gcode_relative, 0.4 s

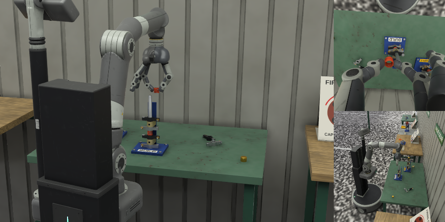R 548 48 298, 0 -1 -100, -21 98 -1, 18, tips 0 -22 175, 30 95 176, 0 19 178, -30 95 176. Base. Camera -1255 -839 757, 87 41 -27, 42 -91 1

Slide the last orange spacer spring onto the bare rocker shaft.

G91 G1 X17.5 Y36.8 Z-7.6 A0.0 B-0.3 C-0.2 S3.2
